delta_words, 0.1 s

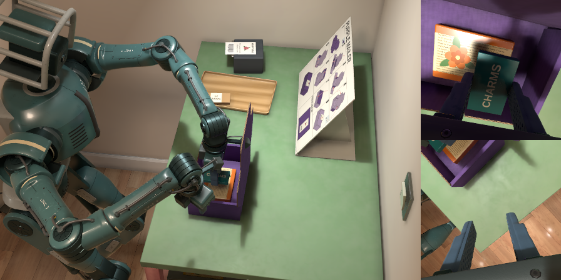R -74 1182 909, 6 96 27, 77 13 -63, 39. L -22 1292 1100, 0 100 0, -18 0 -98, 44. Base. Camera 1391, -2 72 69, 100 3 0

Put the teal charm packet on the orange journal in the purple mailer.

R right 0 L right 1 down 2 tipaway 0 close 3 B500500500
